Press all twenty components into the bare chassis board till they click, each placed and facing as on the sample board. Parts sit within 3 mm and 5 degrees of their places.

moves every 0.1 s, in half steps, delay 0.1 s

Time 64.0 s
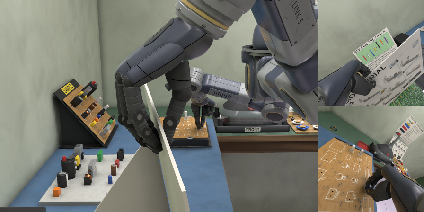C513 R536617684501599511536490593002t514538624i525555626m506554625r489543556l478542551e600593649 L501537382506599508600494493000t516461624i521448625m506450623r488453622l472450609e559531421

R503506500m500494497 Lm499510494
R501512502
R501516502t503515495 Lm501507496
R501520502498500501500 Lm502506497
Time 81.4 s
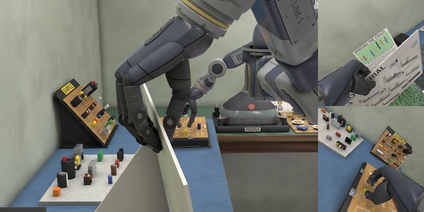C513 R518608663496600498401496512020t515529624i523564625m507564625r490540566l479539560e615523665 L501537382506599508600495493000t515461623i520448625m504450624r487453621l472450609e559531421

R426460410e431506520
R422470404e409510520
R419480400501500502500e391510516
R420486397501498502500 Lt500467482i498525485m501507497
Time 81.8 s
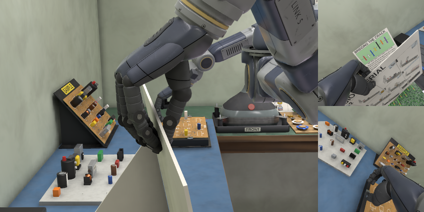C513 R502600643496600498401496511027t515525624i523568625m507568625r490540566l479539560e596524669 L500537382506599508600494493000t515461623i520448625m504450624r487453621l472450609e559531421

R420492397e379544502
R419494400e374546489
R419498400501498502500e374530474 Li498524486
R420500397e371518457
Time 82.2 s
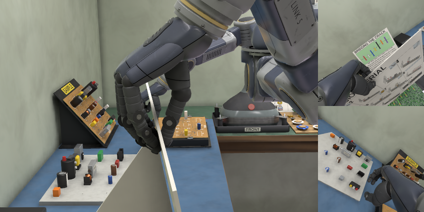C513 R483599620496600499401496510027t515525624i523568625m507568625r490540566l479539560e568532666 L500537382506599508600494493000t515461623i521448625m504450624r487452622l472450609e559531421

R420504397e377514445
R421506399e386514433
R421510399501498502500e394520423
R421512399e401522413
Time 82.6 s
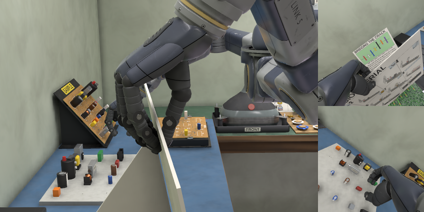C513 R465600597496600499400496509027t515525624i523568625m507568625r490540566l479539560e542535652 L500538382506599508600494493000t515461623i520448625m504450624r487452622l472450609e559531421

R421516399500498503500e410524404
R422520401e423526398
R423522402501498502500e432526391
R424526407501498502500e446532386
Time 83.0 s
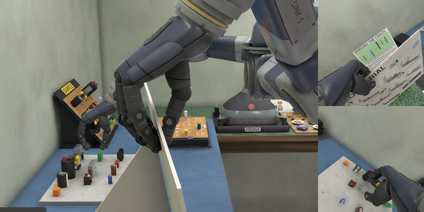C513 R446604575496600500400496508027t515525624i523568625m507568625r490540566l479539560e525541630 L501538382506599508600494493000t515461623i520448625m504450624r487452622l472450609e559532421

R430528415500498503500e457530388
R441534427e470534392
R452532443e481534403
R465530458e493526421
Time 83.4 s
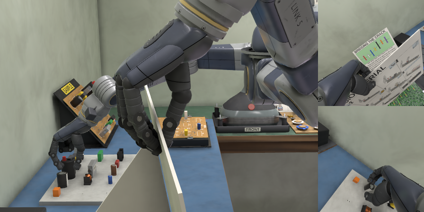C513 R432612557496600500400496507027t515525624i523568625m507568625r490540566l479539560e518547606 L500537382506599508600494493000t515461623i520448625m504450624r487452622l472450609e559531421

R477532475
R489528488
R496518498
R498504501500498503500
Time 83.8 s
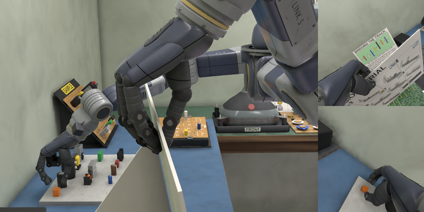C513 R427618551496600500400496507027t515525624i523568625m507568625r490540566l479539560e517552597 L501537382506599508600494493000t515461623i520448625m504450624r487452622l472450609e559531421

hold
hold
hold
hold
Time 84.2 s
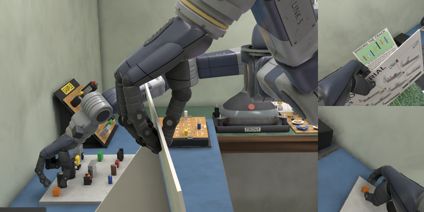C513 R427619551495600500400495506027t515525624i523568625m507568625r490540566l479539560e517552598 L500537382506599508600494493000t515461623i520448625m504450624r487452622l472450609e559531421

hold
R504496502
hold
hold
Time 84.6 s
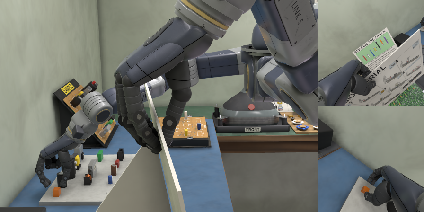C513 R427618551495600500400495506027t515525624i523568625m507568625r490540566l479539560e517552598 L500537382506599508600494493000t515461623i520448625m504450624r487452622l472450609e559531421

R504498502
hold
R504500502
R506506501 Lm501508495
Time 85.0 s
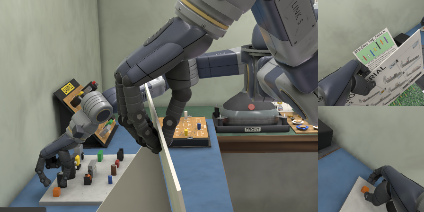C513 R427618551495600500400495506027t515525624i523568625m507568625r490540566l479539560e517552598 L500537382506599508600494493000t515461623i520448625m504450624r487452622l472450609e559531421

R507514500
R506518501
R504518502t500505500i500497500m500496500
R503512500t500506500i500496500
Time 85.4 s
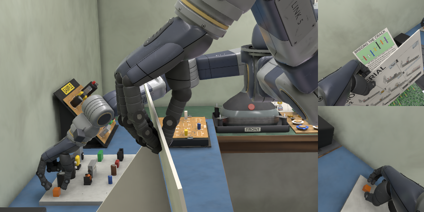C513 R427622551495600500400495506027t515526624i523568625m507568625r490540566l479539560e518554598 L500537382506599508600494493000t515461623i520448625m504450624r487452622l472450609e559531421

R503508500i500496500m500495500
R504502502t500504500i500496500m500495500
Rt500504500i500496500m500495500
Rt500504500i500496500m500495500
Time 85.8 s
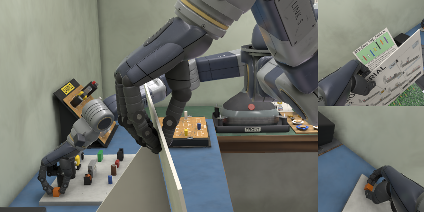C513 R427624551495600500400495506015t515532624i523563625m507562625r490540566l479539560e518555597 L500537382506599508600494493000t515461623i520448625m504450624r487452622l472450609e559531421

Rt500499500i500495500m499500500
Rt500504499i500499500m499498499
Rt501514495i499496498m499494497r500500498l500500498
Rt502522492i499493497m500490496r500500497l501500497
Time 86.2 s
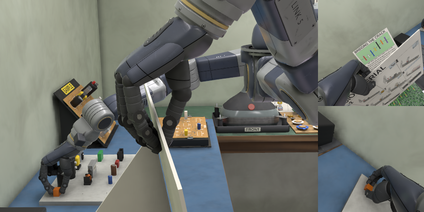C513 R427624551495600500400495506013t515532625i524561626m506560625r490540566l479539560e518555597 L500537382506599508600494493000t515461623i520448625m504450624r487452622l472450609e559531421

Rt502523491i498490496m500489495
R504496502t502521492i498489496r500500497l501501497
R504482502r500500497
R506464505l500500498
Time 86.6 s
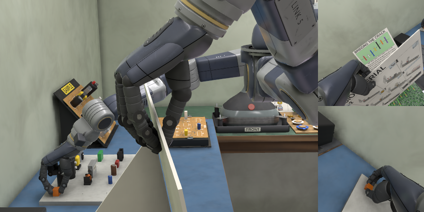C513 R428623551495600500400495506010t516535624i523561625m507560625r490540562l479540556e518554598 L500537382506599508600494493000t515461623i520448625m504450624r487452622l472450609e559531421

R517448520r500500497l500500498e496464540
R531438540
R550440567r500501497l500501498
R565448589
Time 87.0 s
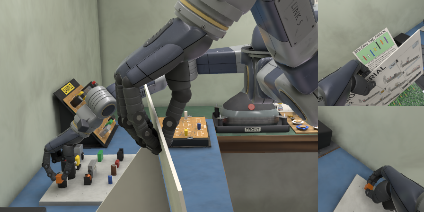C513 R432612557494600500400494506010t516535624i523561625m507560625r491540559l479540553e519545613 L500537382506599508600494493000t515461623i520448625m504450624r487452622l472450609e559531421

R573458600e540464619
R577466602r499501499l500501498e553466612
R580474603502500499500e564470607
R581482604e573476600
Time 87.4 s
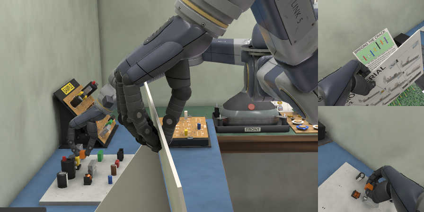C513 R445604575494600500400494506010t516535624i523561625m507560625r490541557l479541552e527540633 L501537382506599508600495493000t515461623i520448625m504450624r487452622l472450609e559531421

R581484607r500502499e579482591
R579488608e589482584
R581492607e598486575
R582496606e606488567
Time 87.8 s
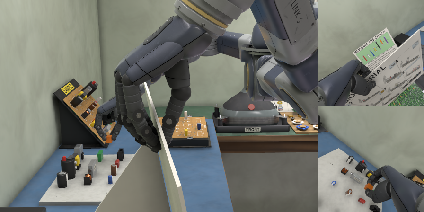C513 R465600601494600501400494506010t516535624i523561625m507560625r490543556l478542551e551534658 L501537382506599508600494493000t515461623i520448625m504450624r487452622l472450609e559531421

R579494604499500498500e610482554
R580498605e618484546
R580502605e619486533
R580504605
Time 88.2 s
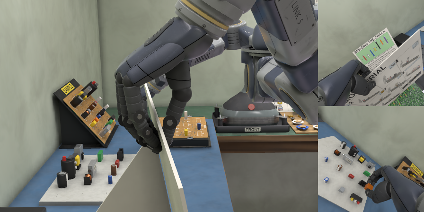C513 R482600624494600500400494506010t516535624i523561625m507560625r490543556l478542551e577531669 L500537382506599508600494493000t515461623i520448625m504450624r487452622l472450609e559531421

R579506604
R579508604e613488501
R579512604
R577516605
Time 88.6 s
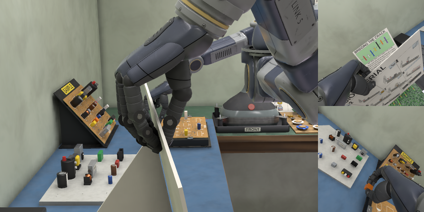C513 R499601647494600500400494506010t516535624i523561625m507560625r490543556l478542551e603529669 L501537382506599508600494493000t515461623i520448625m504450624r487452622l472450609e559531421

R573520600
R570522595500498497500
R562526584e559538483
R554530569e547542484
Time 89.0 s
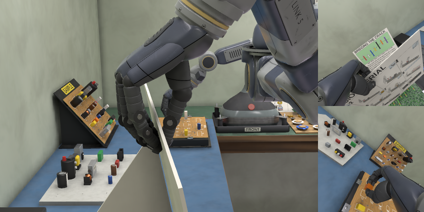C513 R515606668495600500400495506010t516535624i523561625m507560625r490543556l478542551e620537665 L501537382506599508600494493000t515461623i520448625m504450624r487452622l472450609e559531421

R543534553e534536488
R529534538
R517532520t501520493m499488495
R506524508
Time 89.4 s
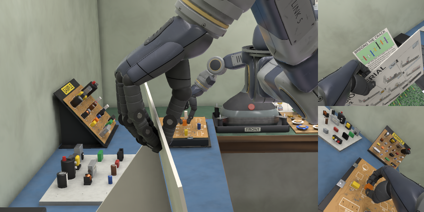C513 R523613678495600500400495506010t516535624i523561625m507560625r490543556l478542551e624544663 L501537382506599508600494493000t515461623i520448625m504450624r487452622l472450609e559531421

R502512503
hold
R503500500
hold
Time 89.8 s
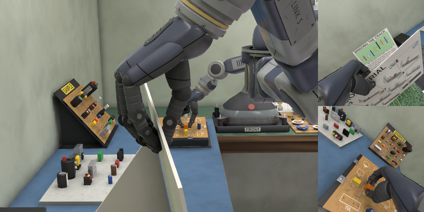C513 R523616679495600501400495505010t515534624i523560625m507559625r490543556l478542551e624545663 L501537382506599508600494493000t515461623i520448625m504450624r487452622l472450609e559531421

hold
hold
R501500502
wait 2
R500502500500496500500
R500504500503492500500
R503504500
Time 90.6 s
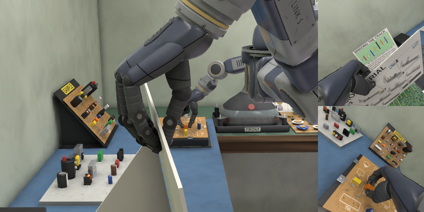C513 R523616679495600501400495503010t515534624i523560625m507559625r490543556l478542551e624547663 L501537382506599508600494493000t515461623i520448625m504450624r487452622l472450609e559531421

R503504500500498500500
R503504500
R500506500
R503508500t501521492i499491497
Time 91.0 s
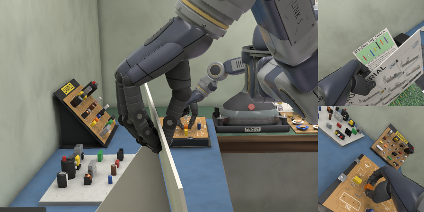C513 R523617679495600501400495502010t515534624i523560625m507559625r490543556l478542551e624547663 L501537382506599508600494493000t515461623i520448625m504450624r487452622l472450609e559531421

R503506500
R503506500
hold
hold
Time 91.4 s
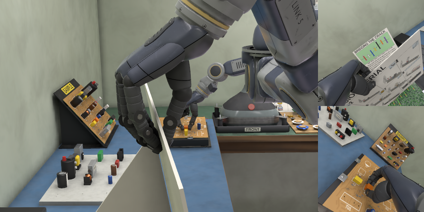C513 R523618679495600501400495502010t515534624i523560625m507559625r490543556l478542551e624548663 L501537382506599508600495493000t515461623i520448625m504450624r487452622l472450609e559531421

R501512502
R501516502
R503520500
R503526500
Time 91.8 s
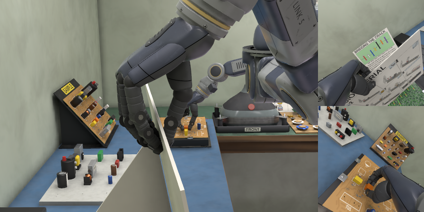C513 R522618679495600502400495502010t515534624i523560625m507559625r490543556l478542551e624549663 L501537382506599509600495493000t515461623i520448625m504450624r487452622l472450609e559531421

R504528502
R502528503t502522492m498491496e494506502
hold
hold
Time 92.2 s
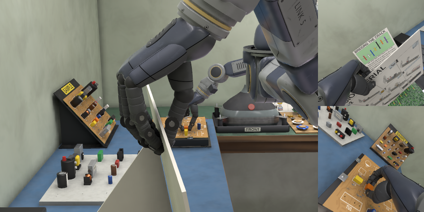C513 R523619678494600502400494502010t515534624i523559625m506559624r490543556l478542551e624548663 L501538381506599509600495493000t515461623i520448625m504450624r487452622l472450609e559531421

hold
R502516503
R501508502
R501502502
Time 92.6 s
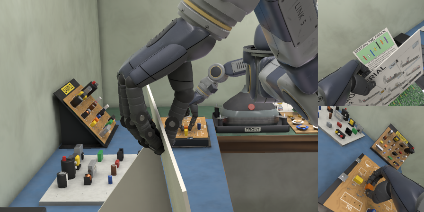C513 R523618678495600501400495502010t515534624i523560625m505559624r490543556l478542551e624548663 L501537382506599508600495493000t515461623i520448625m504450624r487452622l472450609e559531421

R501498502
R501496502
R501494502
hold
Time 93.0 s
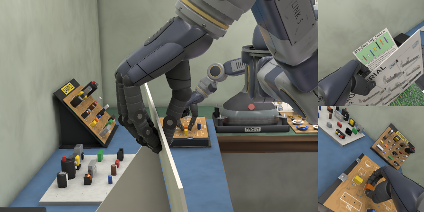C513 R523618678496600501400496501010t515534624i523560625m505559625r490543556l478542551e624548663 L501537382506599508600494493000t515461623i520448625m504450624r487452622l472450609e559531421

hold
R501498502t501511497i499495499m500495498
Rt499500500i500499500m500499500
R501500502t500499500i500502500m500502500
Rt500498500i500503500m500503500
Rt500497500i500504500m500504500
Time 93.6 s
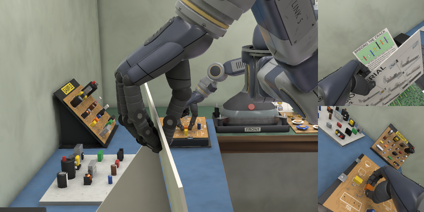C513 R522618679495600501400495502014t515531625i523561625m505561625r490543556l478542551e624548663 L501537382506599508600494493000t515461623i520448625m504450624r487452622l472450609e559531421

R503502500
Ri500501500
Ri500501500m500502500r500498504l500499503
Rt500499500
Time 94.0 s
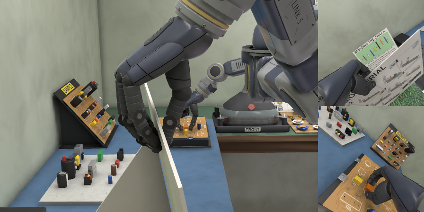C513 R523618679495600501400495502020t515529625i523564625m506564625r490543557l478541551e624548663 L501537382506599508600494493000t515461623i520448625m504450624r487452622l472450609e559531421

Rm501501500r500498507l501498506
Ri500501500m501501500r500500504l500499503
Rr500500504
R503502500l500500502 Lt502467482i498524486m501507496r501504498
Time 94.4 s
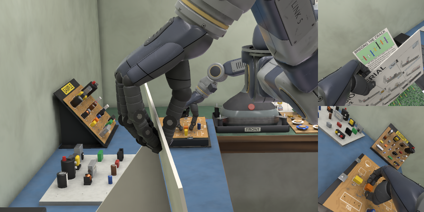C513 R523618679495600501400495502022t515528625i523566625m506566625r490541563l478540556e624548663 L501537382506599508600494493000t515461623i520448625m504450624r487452622l472450609e559531421

Rr500500502
R503500500r500500502
Rl501500502
R502492499r500499501
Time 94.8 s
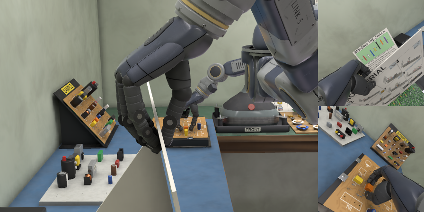C513 R523618678495600501400495502022t515528625i523566625m506566625r490541566l478539558e624548663 L501537382506599508600494493000t515461623i521448625m504450624r487452622l472450609e559531421

R499478496
R492466481t500499500i500501500m500501500e493470505
R481460462e489456508
R467462440e472448512
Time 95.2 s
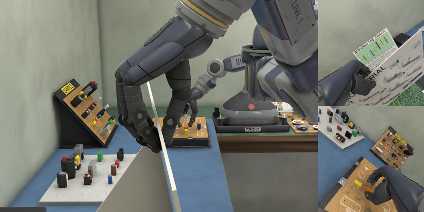C513 R520612674495600501400495502024t515527625i523566625m507567625r490540566l479539559e623542664 L501537382506599508600494493000t515461623i521448625m504450624r487452622l472450609e559531421

R455468419500502500500e453444516
R448476402e437448518
R445486395498502501500e427464518
R442492394
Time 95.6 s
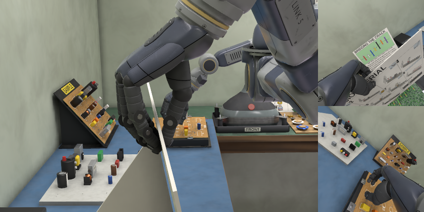C513 R509606654496600501400495502024t515527625i523567625m507567625r490540566l479539559e610531668 L501537382506599508600494493000t515461623i521448625m504450624r487452622l472450609e559531421

R442498394498502501500
R443504396498504501500
R443508396
R445512399e390546497
